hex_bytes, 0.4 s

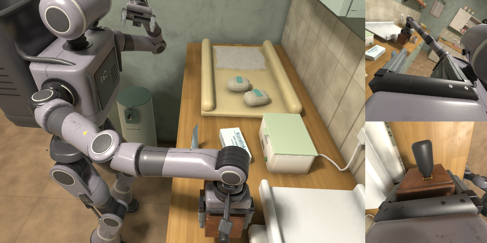R 101 608 338, 1 100 -1, -100 1 2, 94. L -159 346 956, 12 7 -99, -95 -27 -13, 94. Camera 708, 0 65 76, 100 0 0

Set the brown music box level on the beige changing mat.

7E37FF79C8008008006CF8017D481A8247EA800000
